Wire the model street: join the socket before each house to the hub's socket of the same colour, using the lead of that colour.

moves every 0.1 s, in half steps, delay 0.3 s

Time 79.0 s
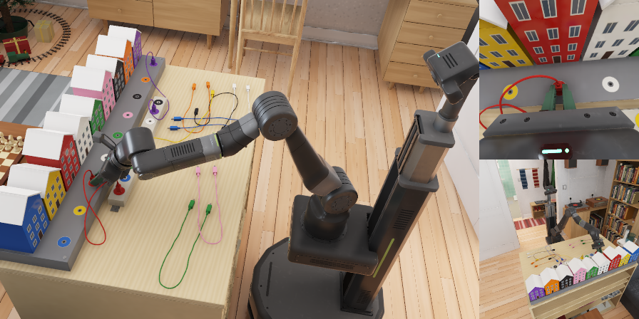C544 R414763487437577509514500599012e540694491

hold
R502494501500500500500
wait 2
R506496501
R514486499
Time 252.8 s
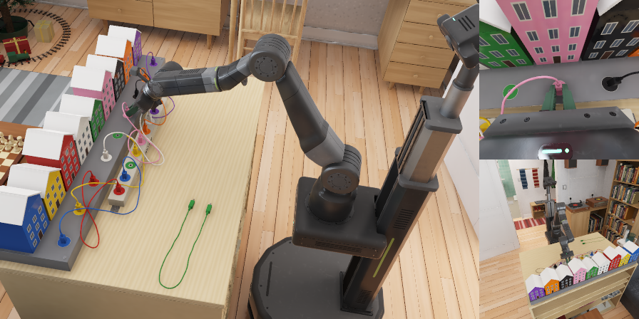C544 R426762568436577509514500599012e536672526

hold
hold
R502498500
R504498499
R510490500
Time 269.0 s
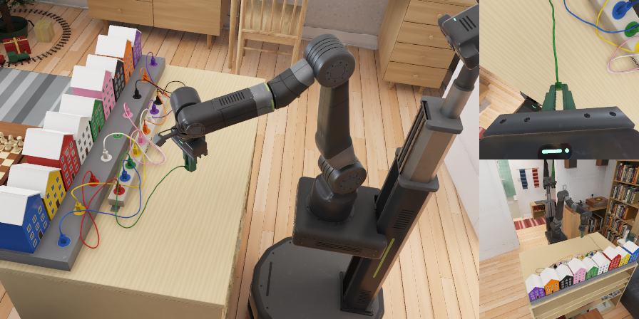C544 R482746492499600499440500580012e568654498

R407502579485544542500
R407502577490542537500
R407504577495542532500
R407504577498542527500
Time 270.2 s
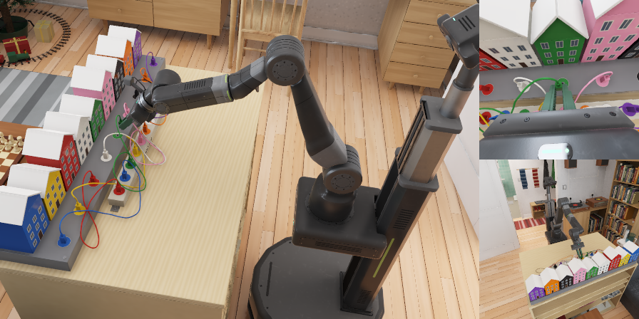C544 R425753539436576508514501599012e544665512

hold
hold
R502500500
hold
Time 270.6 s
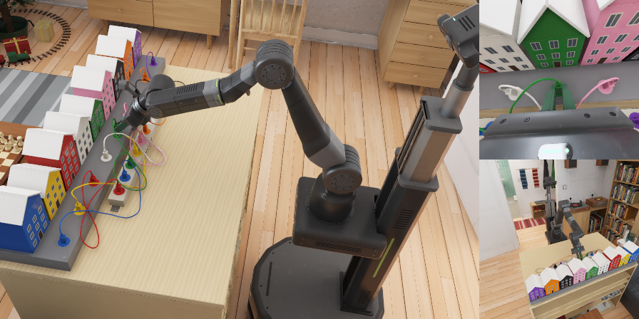C544 R422758541436576509514500599012e538669513

R502500500
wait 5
R501498498
hold
hold
hold
R502502500
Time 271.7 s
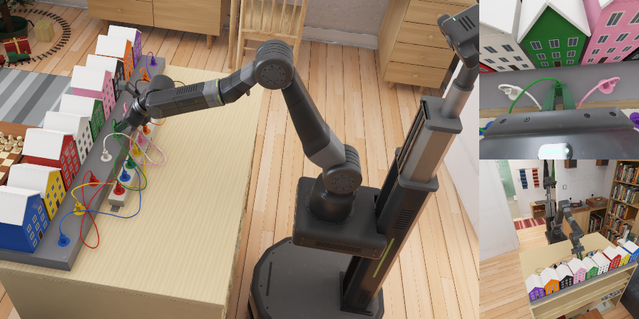C544 R422758541436576509514500599012e538669513

R502506500
R502510500
R502512501
R502516501
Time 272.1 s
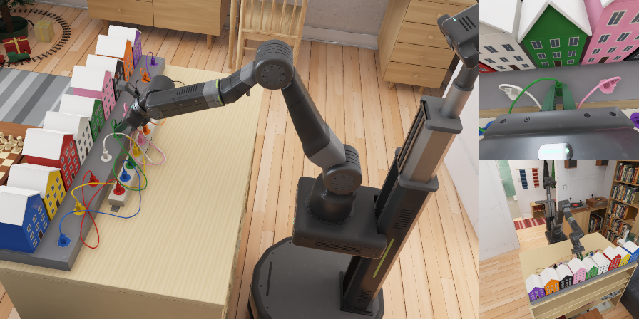C544 R422758541436576509514500599012e538669513

R502520500
R502526500
R502530500
R502530500
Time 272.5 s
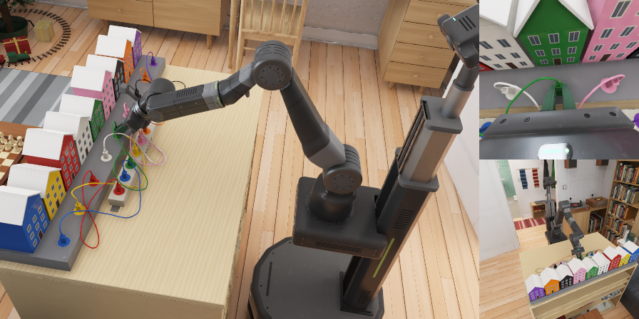C544 R422761541435576509513500599012e537670513

R502520500
R502508500
R502498500
R502496500
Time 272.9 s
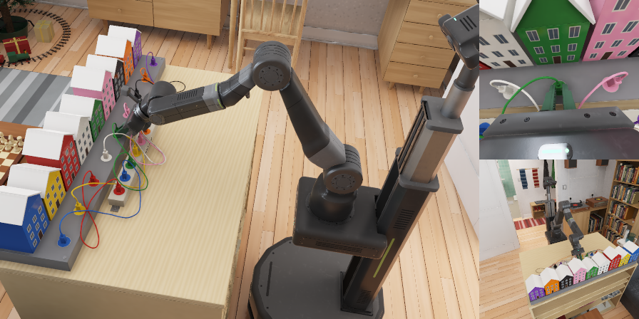C544 R422762541434575509513500599012e536671513

R502494500
hold
hold
R502496500500500500512
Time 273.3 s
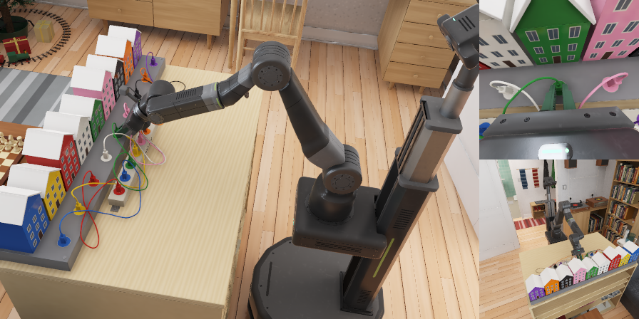C544 R422762541436576509514500599012e536671513

hold
hold
hold
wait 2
R508494498
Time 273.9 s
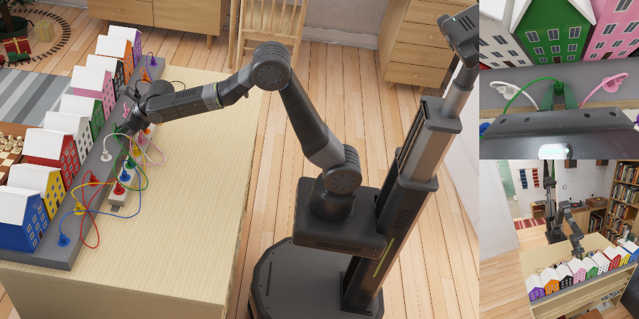C544 R422762541436577509514500599024e536671513

R516484498
R532464495
R550442493
R570424490
R588418488500500502500
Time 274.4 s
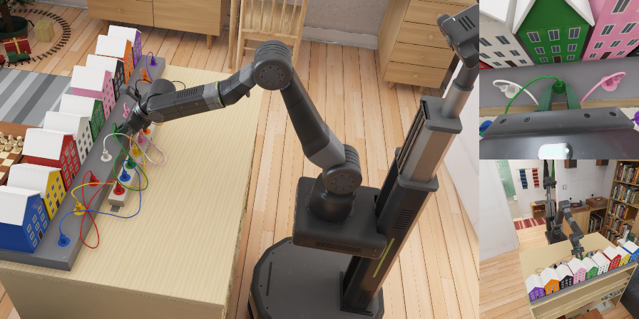C544 R423761541436577509514500599024e538669513

R600424487
R609434485500502502500
R613444484
R619454483500500502500
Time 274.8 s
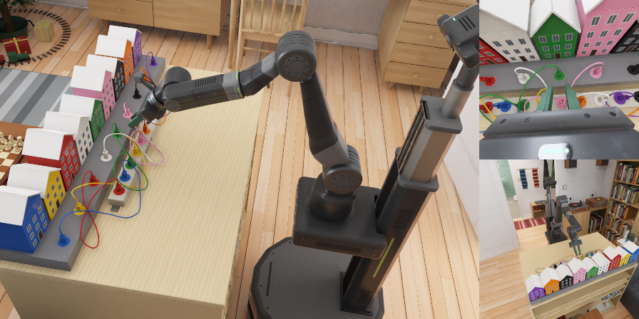C544 R437746539436576509514500599024e554659511

R617460483
R615462484500500502500
R597468486
R571478490
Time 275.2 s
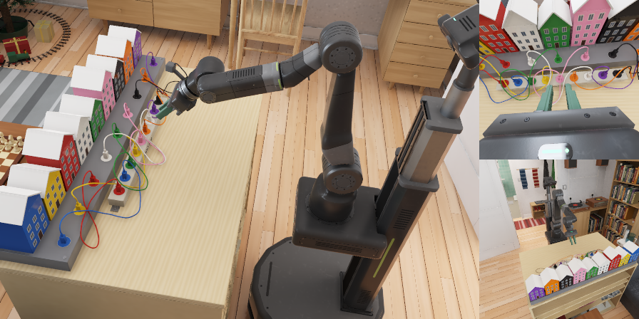C544 R461734535434575510514500599024e580651509

R544488494
R520494497
R506498499
hold
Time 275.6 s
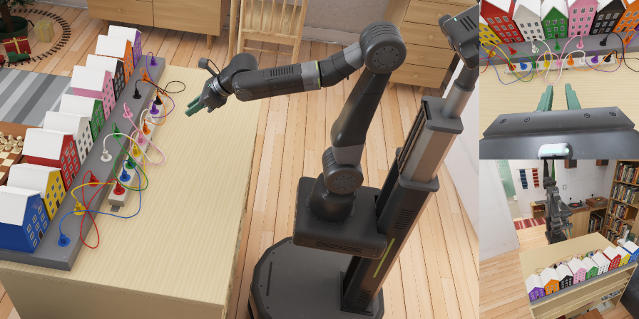C544 R481727533433574510514500599024e603648508

hold
hold
hold
hold
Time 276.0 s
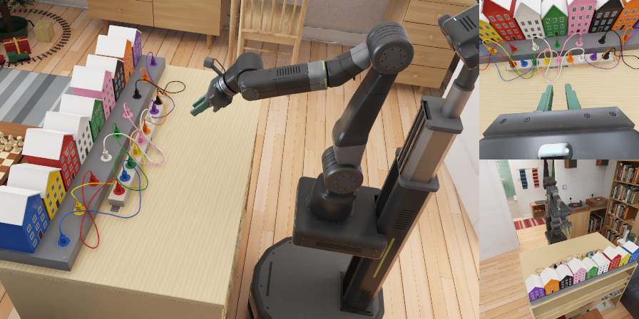C544 R484727532434574510514500599024e606649508

hold
hold
hold
R500500500
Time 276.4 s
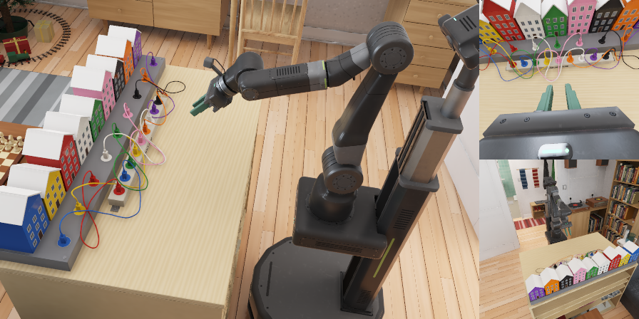C544 R484727532434574510514500599024e606649508

hold
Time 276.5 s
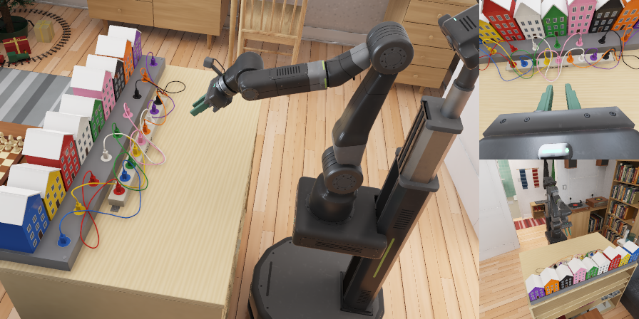C544 R484727532434574510514500599024e606649508

hold
hold
hold
hold
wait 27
done
